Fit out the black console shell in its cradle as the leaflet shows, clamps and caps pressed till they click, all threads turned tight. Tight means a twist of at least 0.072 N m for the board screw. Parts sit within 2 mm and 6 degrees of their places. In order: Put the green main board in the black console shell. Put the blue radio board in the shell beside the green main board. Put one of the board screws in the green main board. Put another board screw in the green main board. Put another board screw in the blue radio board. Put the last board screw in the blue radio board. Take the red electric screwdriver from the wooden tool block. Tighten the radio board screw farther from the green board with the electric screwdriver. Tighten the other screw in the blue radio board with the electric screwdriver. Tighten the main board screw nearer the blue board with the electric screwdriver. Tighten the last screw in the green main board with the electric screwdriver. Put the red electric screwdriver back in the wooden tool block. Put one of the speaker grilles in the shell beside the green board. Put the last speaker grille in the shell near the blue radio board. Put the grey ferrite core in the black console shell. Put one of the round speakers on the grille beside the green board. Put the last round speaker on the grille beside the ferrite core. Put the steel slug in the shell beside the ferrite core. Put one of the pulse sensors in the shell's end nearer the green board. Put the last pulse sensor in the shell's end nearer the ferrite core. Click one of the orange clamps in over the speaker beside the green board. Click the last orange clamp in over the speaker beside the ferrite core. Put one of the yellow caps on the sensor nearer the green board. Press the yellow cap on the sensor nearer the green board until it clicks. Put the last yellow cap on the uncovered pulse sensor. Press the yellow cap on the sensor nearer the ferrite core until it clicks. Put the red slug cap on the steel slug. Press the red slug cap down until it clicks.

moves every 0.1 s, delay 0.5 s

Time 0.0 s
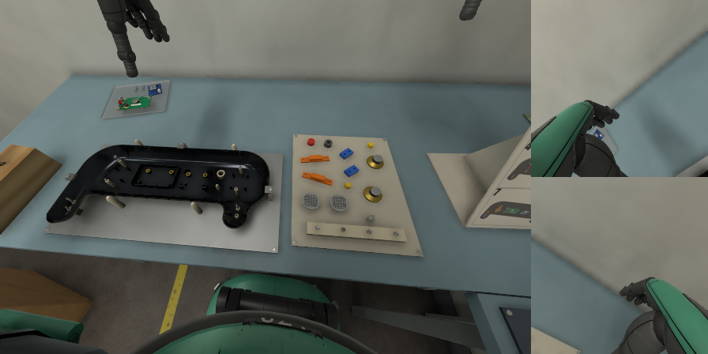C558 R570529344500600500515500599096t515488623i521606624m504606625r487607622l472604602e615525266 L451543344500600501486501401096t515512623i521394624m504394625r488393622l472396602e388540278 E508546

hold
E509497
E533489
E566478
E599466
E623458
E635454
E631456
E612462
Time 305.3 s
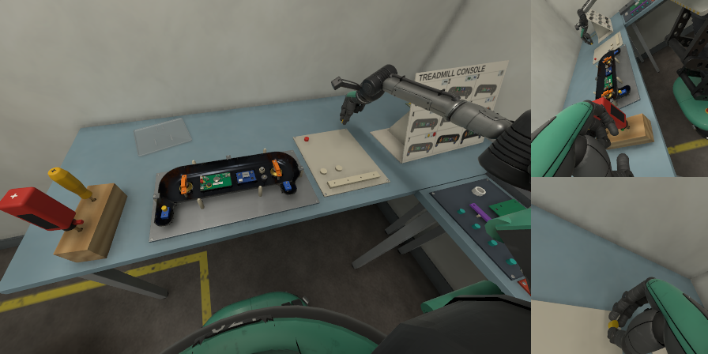C552 R581608406501600501515499599006t515534624i524556625m507555625r490541561l479540555e603548303 L373576279500600500413500451015t517475607i517432608m506457574r490459566l479461559e383517195 E485547

R470501466499481501500
R470501465499482501500
R469501465499482501500
R470501465499482500500
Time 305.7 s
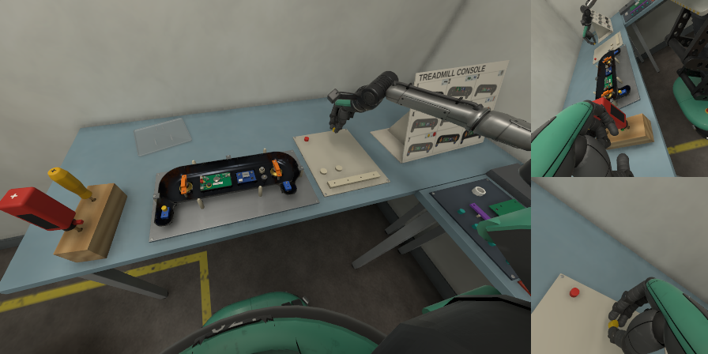C552 R566607389501600501485499599005t515535624i524556625m507555625r490542560l478540554e613545293 L373576278500600500413500451015t517475607i517432608m506457574r490459566l479461559e383517195 E485547

R470501465499482500500
R470500466499482501500
R469500466499482501500
R470500466500482500500
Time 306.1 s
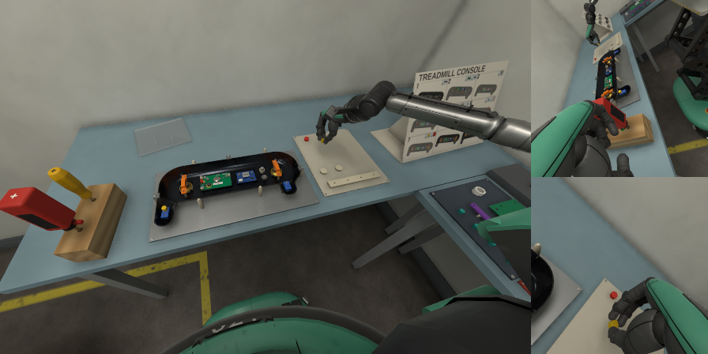C552 R555607376500600501462499593005t515535624i524556625m507555625r490542559l478540554e616544289 L373576278500600500413500451015t517475607i517432608m506457574r490459566l479461559e383517195 E485547

R470500466500482500500
R471502466499482500500
R472506467499483500500
R478512475499487501500
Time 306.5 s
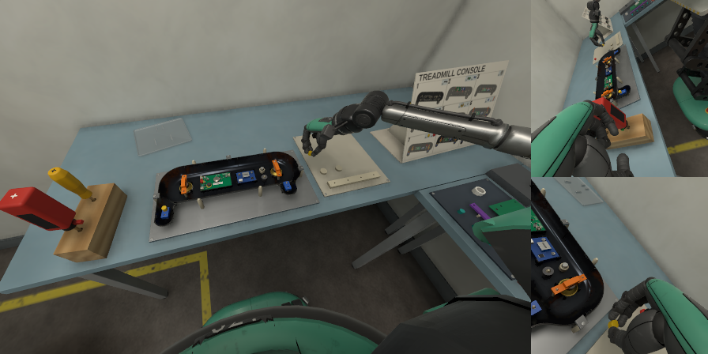C552 R542608361500600500439500579005t515535624i524556625m507555625r490542559l478540554e618544287 L373576279500600500413500451015t517475607i517432608m506457574r490459566l479461559e383517195 E485547

R489518488499493501500e496503505
R497517496
R500508500500500500500
R500502500
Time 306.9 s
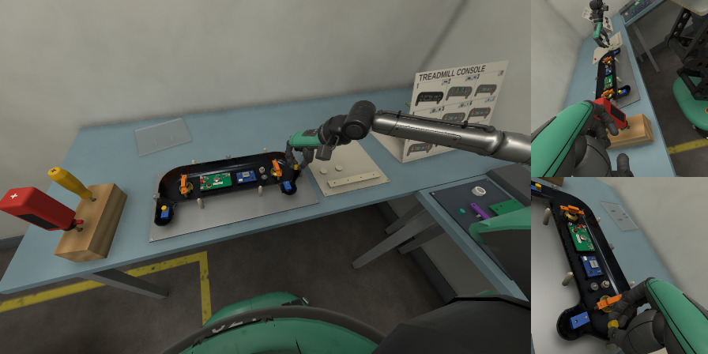C552 R529608347501600500420500560005t515535624i524556625m507555625r490542559l478540554e618544287 L373576279500600500413500451015t517475607i517432608m506457574r490459566l479461559e383517195 E485547

hold
hold
R501500501502500502500
R501501502503500505500
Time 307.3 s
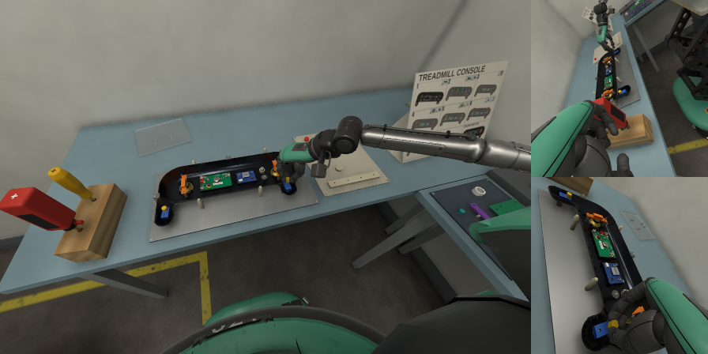C552 R524615342500600500415500552005t515535624i524556625m507555625r490542559l478540554e616547289 L373576279500600500413500451015t517475607i517432608m506457574r490459566l479461559e383517195 E485547

R501501501503500505500
R501501500502500503500
R501500500501500502500
R500500500
hold
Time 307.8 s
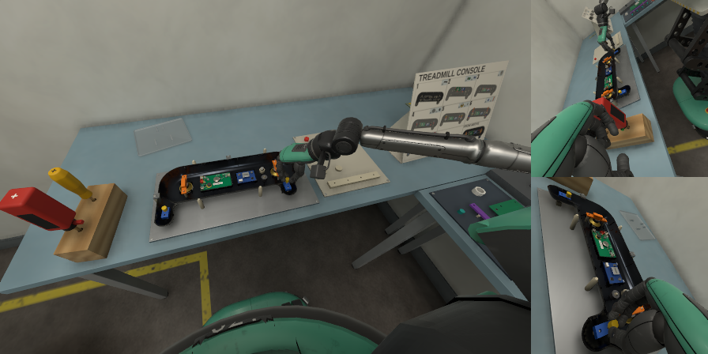C552 R524615342499600501415499552005t515535624i524556625m507555625r490542559l478540554e616546289 L373576279500600500413500451015t517475607i517432608m506457574r490459566l479461559e383517195 E485547

hold
R500501500500501500500
R500503500500501499500
R500504499
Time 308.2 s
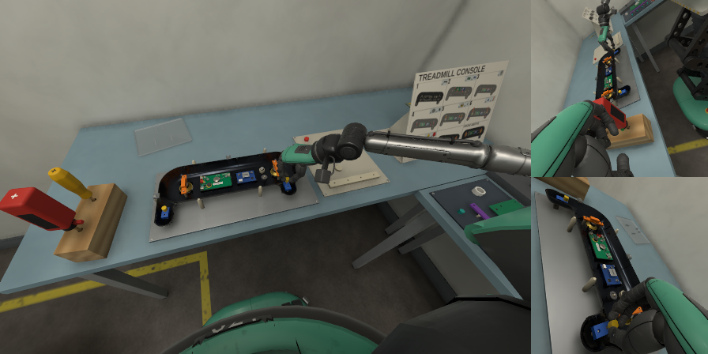C552 R524615342494600504415493552005t515535624i524556625m507555625r490542559l478540554e618546287 L373576279500600500413500451015t517475607i517432608m506457574r490459566l479461559e383517195 E485547

R500504500
R500504500
R500504500
R500503500
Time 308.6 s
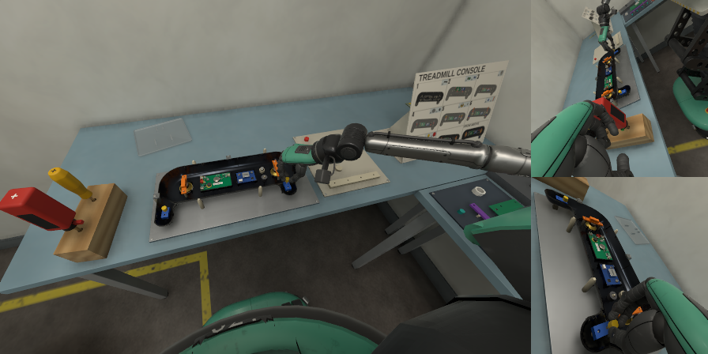C552 R524616342494600504415492553005t515535624i524556625m507555625r490542559l478540554e618546287 L373576279500600500413500451015t517475607i517432608m506457574r490459566l479461559e383517195 E485547

hold
hold
hold
Rt500503499i499498499m500498499
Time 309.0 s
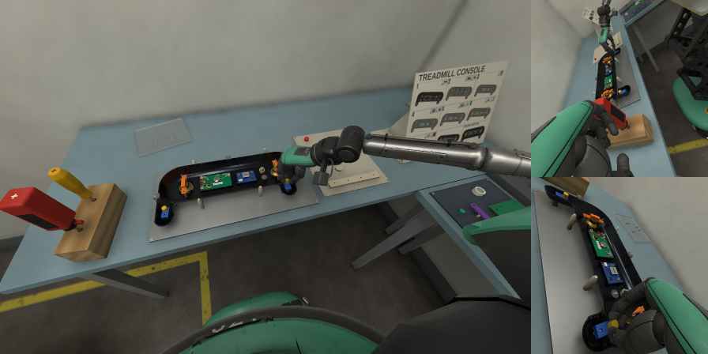C552 R524618342495600504415493553005t515535624i524556625m507555625r490542559l478540554e617547287 L373576279500600500413500451015t517475607i517432608m506457574r490459566l479461559e383517195 E485547

Rt500499500i500499500m500499500
Ri500501500m500501500
Rt500499500i500502500m500502500
Rt500498500i500503500m500503500
Rt500497500i500504500m500503500
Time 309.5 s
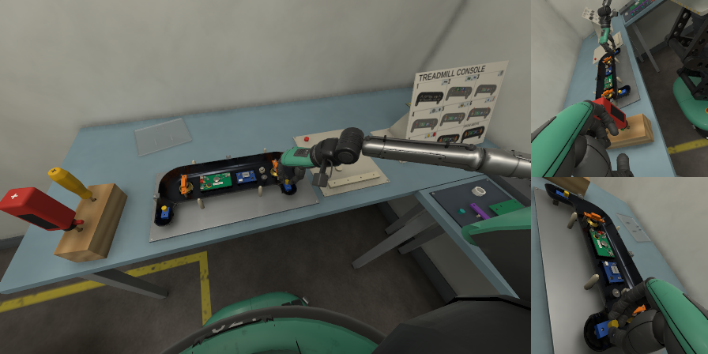C552 R524618342495600504415493553005t515535624i524556625m507555625r490542559l478540554e617547288 L373576279500600500413500451015t517475607i517432608m506457574r490459566l479461559e383517195 E485547

Rt500496500i500506500m500507500r500500502l500500502
Rt500498500r500498503
Rr500498504
Rr500498503l500500502
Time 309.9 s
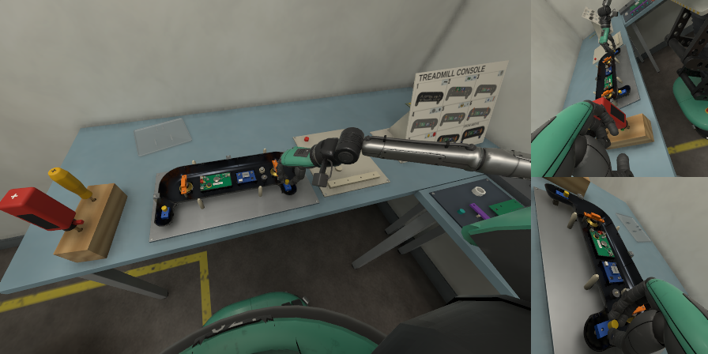C552 R524618342495600504415493553008t515533624i524557625m507556626r490542559l478540554e617547288 L373576279500600500413500451015t517475607i517432608m506457574r490459566l479461559e383517195 E485547

R500499500r500500502
R500497500r500500502
R500496500m499500500l501500501
R500495500r500500502l501500501
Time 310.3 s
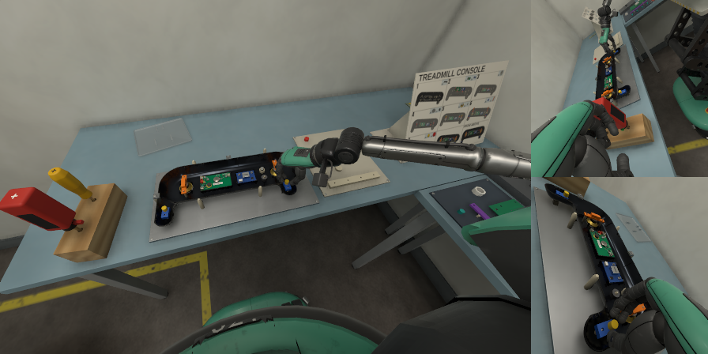C552 R524618342495600504415493553018t515530624i524563625m507563626r490541562l478540556e617547288 L373576279500600500413500451015t517475607i517432608m506457574r490459566l479461559e383517195 E485547

R500494499499500498500
R500493499497500495500l500500501
R499495499496500495500l500499501
R499497500
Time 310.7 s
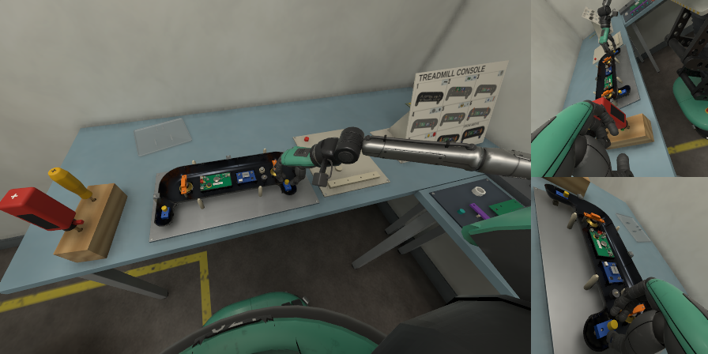C552 R524618342495600504415493553019t515530624i524564625m507564626r490540564l478540557e617547288 L373576279500600500413500451015t517475607i517432608m506457574r490459566l479461559e383517195 E485547

hold
hold
Rt500502500i499497500m500497500
Rt500504500i499495500m500494500
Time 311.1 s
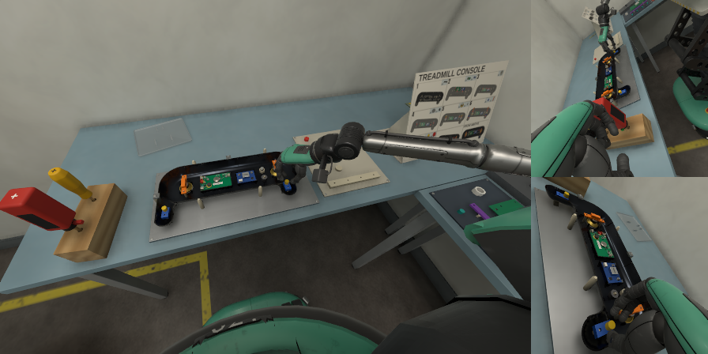C552 R524616342498600502415497553019t515530624i524564625m506564626r490540566l479540559e617547288 L373576279500600500413500451015t517475607i517432608m506457574r490459566l479461559e383517195 E485547

R501500500t500504500i500495500
Rt500504500i500495500m500494500
Rt500504500i500495500m500494500
Rt500504500i500495500m500494500
Rt500504500i500494500m500495499
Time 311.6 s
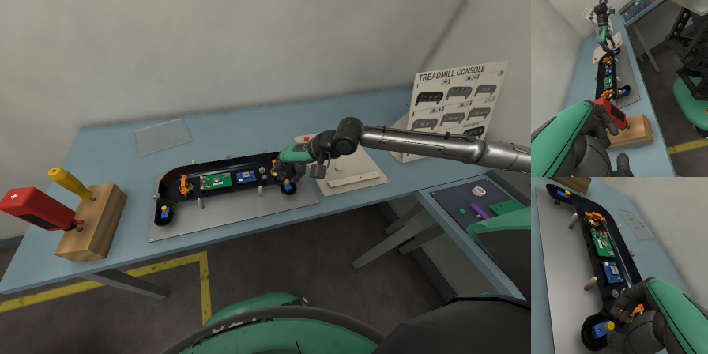C552 R524615342500600500415500553018t515530624i524563625m506563626r490540566l478539559e616547289 L373576279500600500413500451015t517475607i517432608m506457574r490459566l479461559e383517195 E485547

Rt500504500
Rt500504500
Rt500504500
R500500500t500501500i500498500
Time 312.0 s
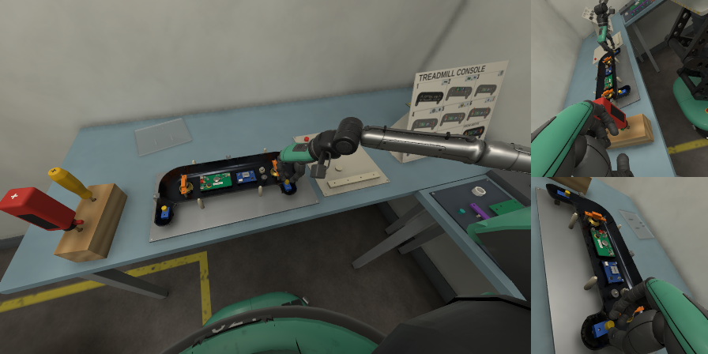C552 R524615342500600500415500553005t515535624i524556626m506555626r490540566l478539559e616547289 L373576279500600500413500451015t517475607i517432608m506457574r490459566l479461559e383517195 E485547

R500502500t501505498i499496499m500497499r500500499l501500499
R500505500t501511496i498493498m500494498r500500497l501500497
R500506500t501514495i498493497m500493497
R500505500t500505499i499497499m500497499r500500497
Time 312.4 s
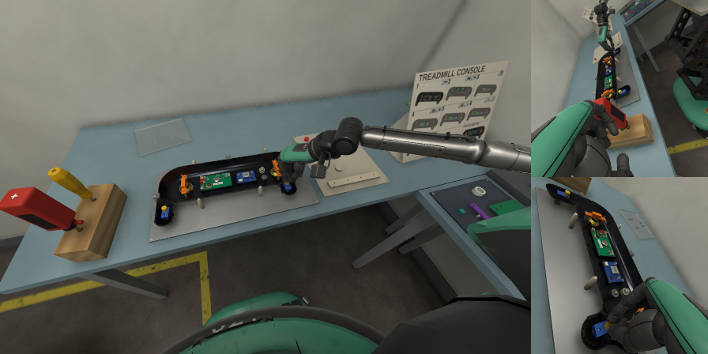C552 R524615342500600500415500553000t515539624i524551626m506551625r490540566l478539559e616547289 L373576279500600500413500451015t517475607i517432608m506457574r490459566l479461559e383517195 E485547

R499506500t500503499i500499499m500499499r500500497l501500498
R499509500t500505498i499498499l500501498
R500511500t501511496i499496498m499497499r500501497
R500513500t502514495i498494498m499496499l500501498
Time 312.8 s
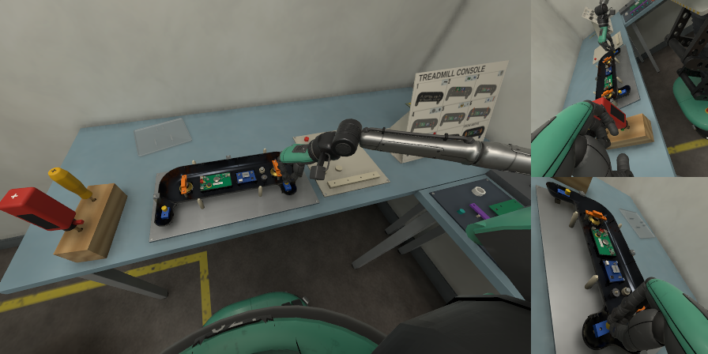C552 R524616342500600500415500553000t515542624i523550626m506549625r490540565l479539558e616547289 L373576279500600500413500451015t517475607i517432608m506457574r490459566l479461559e383517195 E485547

Rr500501497l500501498
R501513500l500501498
Rr500501497l500501498
hold
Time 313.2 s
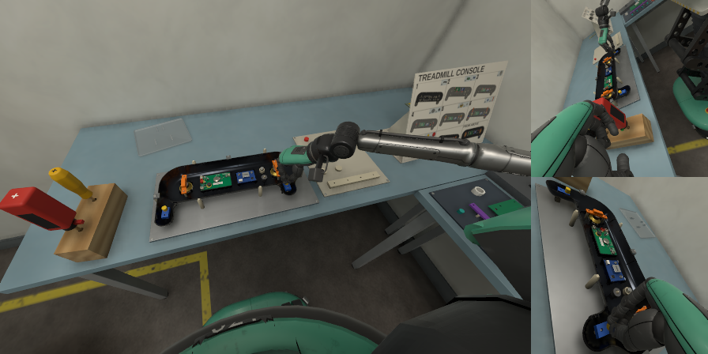C551 R524618343500600501415499553000t515541624i523549625m506548623r490540561l479540555e615548290 L373576279500600500413500451015t517475607i517432608m506457574r490459566l479461559e383517196 E485547

R502508500
R502503500r499501499
R502499500
R502494500r500501499l500500499
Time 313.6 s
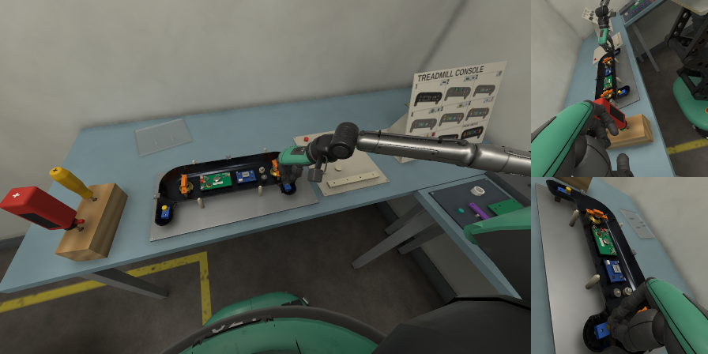C551 R524618343500600501415499553000t514541624i523548625m505547623r490541558l478541552e615548291 L373576279500600500413500451015t517475607i517432608m506457574r490459566l479461559e383517196 E485547

R501490500m500496498r500501499
R500488499
R500489500
R500491500
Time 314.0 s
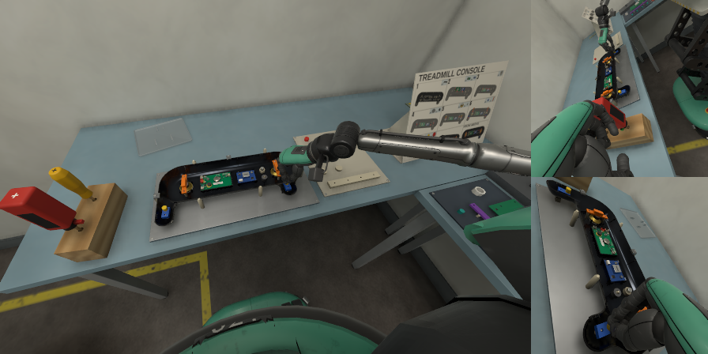C552 R524617342500600500415500553000t515542624i523549625m505547624r490542557l478541552e616548290 L373576279500600500413500451015t517475607i517432608m506457574r490459566l479461559e383517195 E485547

R500495500
hold
hold
R503492508500502500500t501509497i499496498m500497498r500501499l500501499
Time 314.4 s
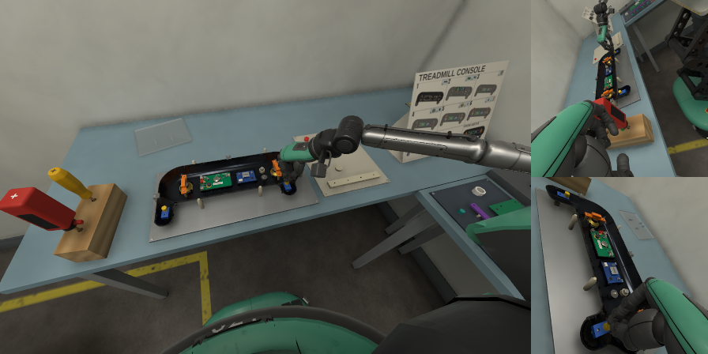C552 R524613342500600500415500553000t515543624i523549625m506548624r490543556l478541551e616547289 L373576279500600500413500451015t517475607i517432608m506457574r490459566l479461559e383517195 E485547

R507485518500505500500t501502498i500501499m500503499r500500501l500500501
R513488532500508500500t500490500i502512501m500514501r500499504l501499503
R517496542500510500500t499482501i502518501m500519502r500496508l501498506
R520500547500511500500t499482501i501516500m500518501r500498506
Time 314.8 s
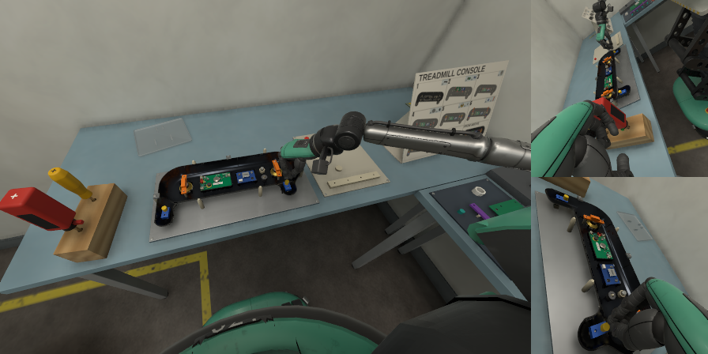C552 R524612342500600500415500553000t515543624i523549625m506548624r490543556l478541551e617546289 L373576279500600500413500451015t517475607i517432608m506457574r490459566l479461559e383517195 E485547

R520500548500511499500t500489501i499510499m500509500e490500513
R520499547500511499500r500500502l500500502
R519499547501511500500i499502500r500500502
R519499547501511500500r500500502l500500502
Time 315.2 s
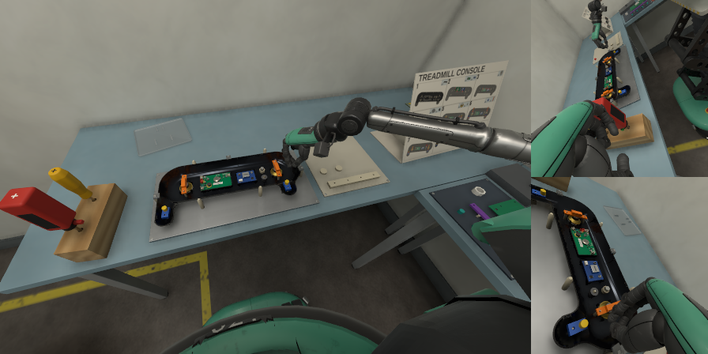C551 R529607352500600500420500560002t515539623i524555626m506556625r490542558l478541552e616545290 L373576279500600500413500451015t517475607i517432608m506457574r490459566l479461559e383517195 E485547

R520500547501511500500r500500502
R520500547501511500500
R519503546501511499500l500500501
R515515538501509499500
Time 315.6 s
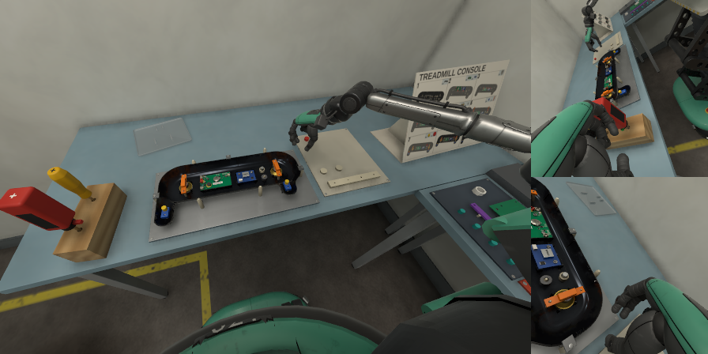C552 R537607373500600499431501573030t515524625i524569625m506569625r490540563l478540557e612546295 L373575278500600500413500451015t517475607i517432608m506457574r490459566l479461559e383517195 E485547

R511527528501507500500
R507530515501504500500l501499501e485509507
R503525505
R501515500
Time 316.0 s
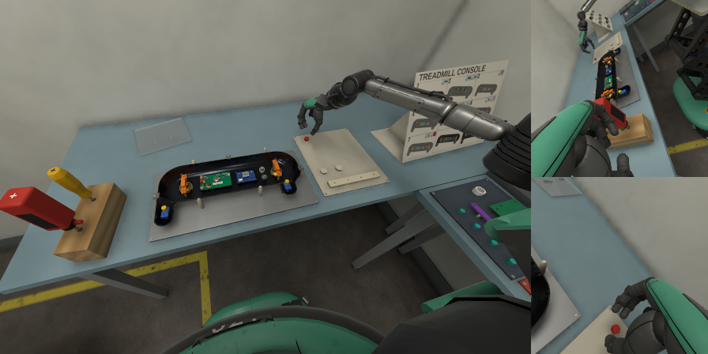C552 R546607393500600499444501583030t515524625i524569625m506569625r490540566l478540558e604548302 L373575278500600500413500451015t517475607i517432608m506457574r490459566l479461559e383517195 E485547

hold
hold
hold
R500505500
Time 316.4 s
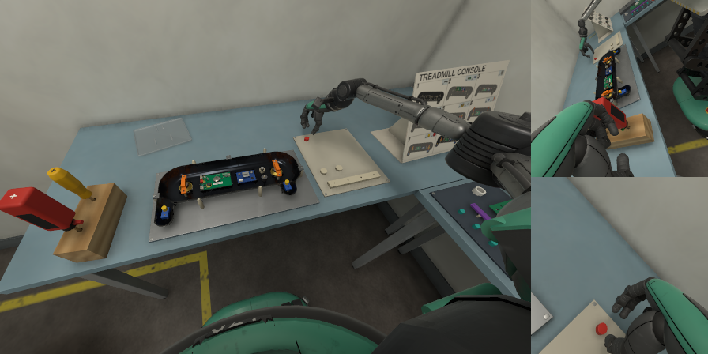C552 R550619403500600499451501587030t515524625i524569625m506569625r490540566l479539560e595553307 L373576278500600500413500451015t517475607i517432608m506457574r490459566l479461559e383517195 E485547

R500510500
R499512500
R499511500
R499511500
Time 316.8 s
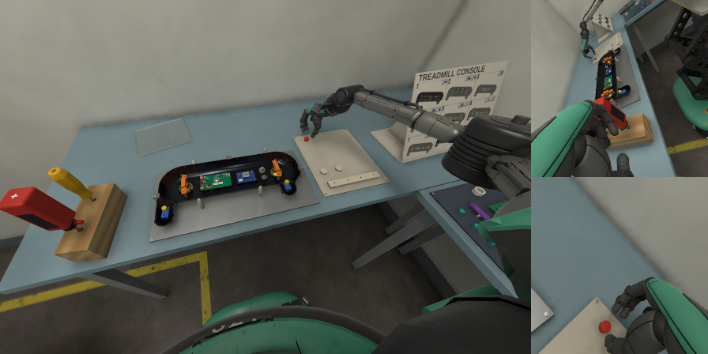C552 R550621403500600500451500587030t515524625i524569625m506569625r490540566l479539560e594553308 L373576279500600500413500451015t517475607i517432608m506457574r490459566l479461559e383517195 E485547

R500509500
R500505500
R500502500
hold
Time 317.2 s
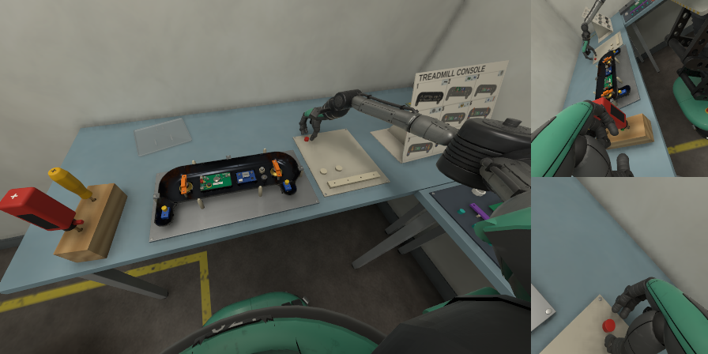C552 R550625403500600500451500587030t515524625i524569625m506569625r490540566l479539560e593555308 L373576279500600500413500451015t517475607i517432608m506457574r490459566l479461559e383517195 E485547

hold
Rt500504500i500498500m500498500
Rt500506500i500495500m500495500
Rt500506500
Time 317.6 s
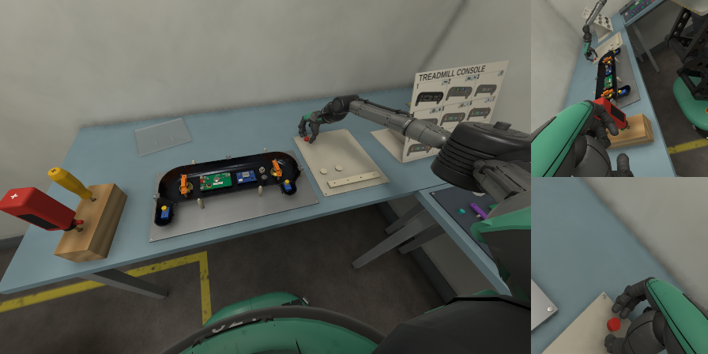C552 R550628403500600500451500587030t515524625i524569625m506569625r490540566l479539560e592557308 L373576279500600500413500451015t517475607i517432608m506457574r490459566l479461559e383517195 E485547

Rt500505500i500495500m500495500
Rt500505500i500495500m500495500
Rt500505500i500495500m500495500
Rt500505500i500495500m500495500
Rt500502499i500499499m500499499
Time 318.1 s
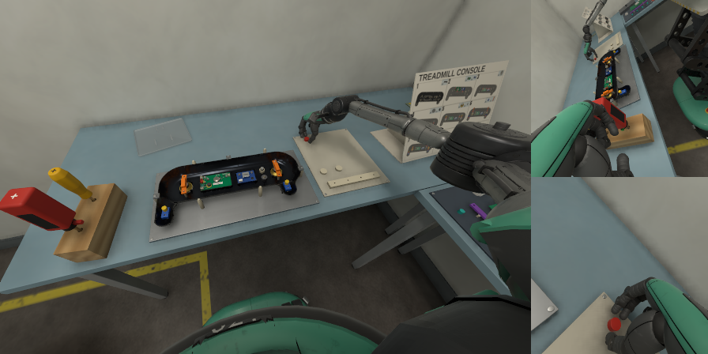C552 R550628403500600500451500587023t515528625i524566625m506566625r490540566l479539560e592557308 L373576279500600500413500451015t517475607i517432608m506457574r490459566l479461559e383517195 E485547

Rt500507498i499498499m500498499r500501499l500500499
Rr500500497l500500497
Ri499497499m500497499
Rt501506498r500500497
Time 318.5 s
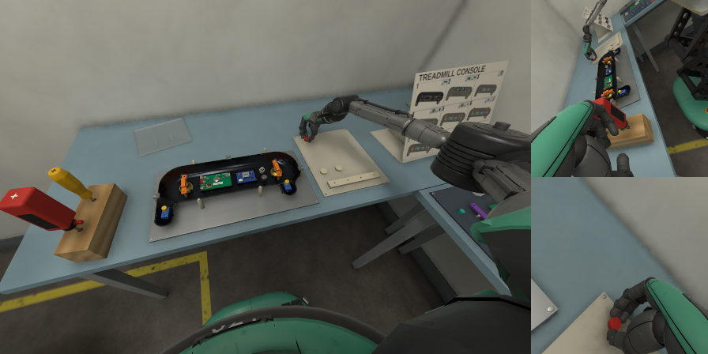C552 R550628403500600500451500587014t515532625i524561626m506561626r490540566l479539560e592557308 L373576279500600500413500451015t517475607i517432608m506457574r490459566l479461559e383517195 E485547

R500499499i500496499r500500497l501501498
R500497499l501501498
R501496500
R501494500r500501498l500501498
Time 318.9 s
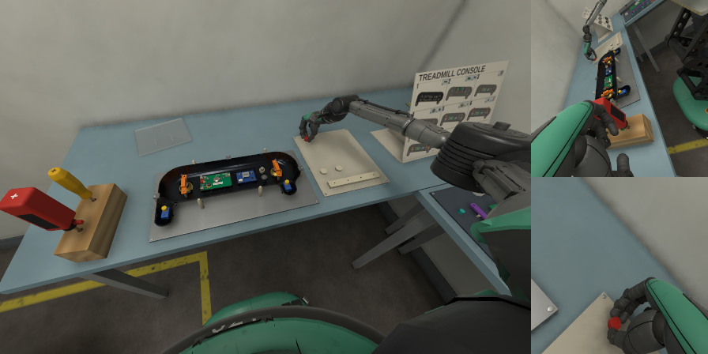C552 R550628403500600500451500587013t515534625i524561625m506561626r490540564l479539558e592557308 L373576279500600500413500451015t517475607i517432608m506457574r490459566l479461559e383517195 E485547

R500490500
R500478500
R498466498
R490460491
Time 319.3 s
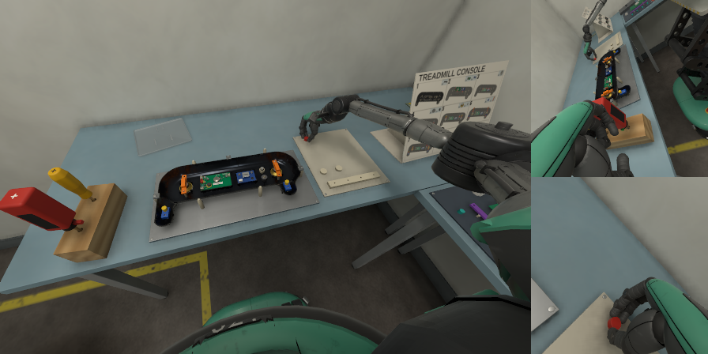C552 R550627403500600500451500587012t515534624i524561625m506561625r490540561l479540555e592556308 L373576279500600500413500451015t517475607i517432608m506457574r490459566l479461559e383517195 E485547

R480462481
R471476472e514487494
R464491465e510492495
R461499462e505498497
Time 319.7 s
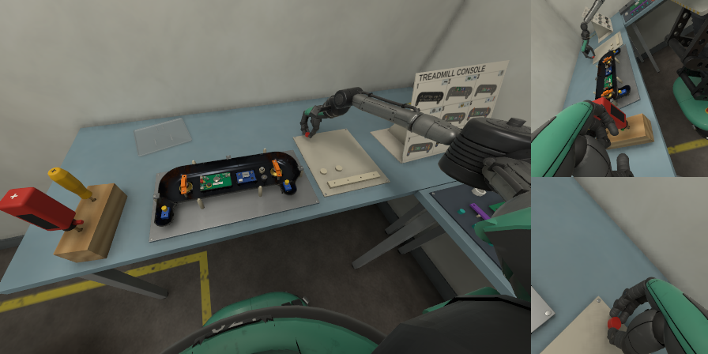C552 R550618403500600500451500587012t515534624i524561625m506561625r490541559l479541554e595553307 L373576278500600500413500451015t517475607i517432608m506457574r490459566l479461559e383517195 E485547

R460500462499501500500e501500499
R461501462
R460500463
R460500462
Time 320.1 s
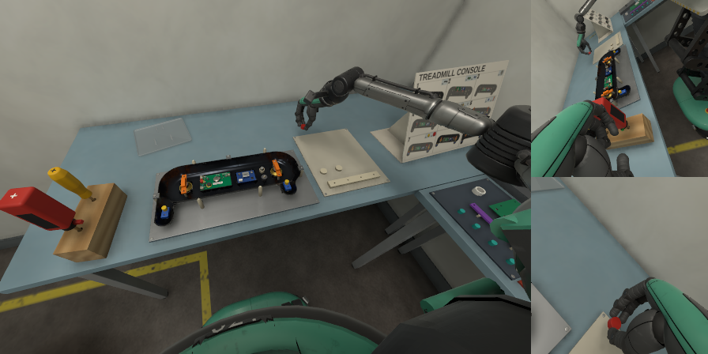C552 R538607392500600500451500587012t515534624i524561625m506561625r490541559l479541554e601547305 L373576278500600500413500451015t517475607i517432608m506457574r490459566l479461559e383517195 E485547

R461502463
R467513468
R474525475e486511506
R485530486
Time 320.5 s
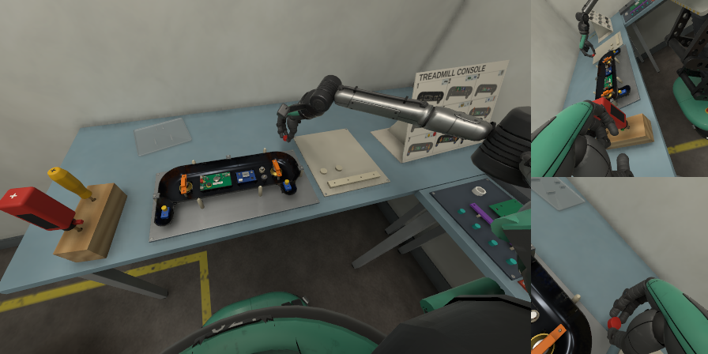C552 R523607378500600500452500588012t515534624i524561625m506561625r490541559l479541554e601548304 L373576278500600500413500451015t517475607i517432608m506457574r490459566l479461559e383517195 E485547

R495526496
R500516499
hold
hold
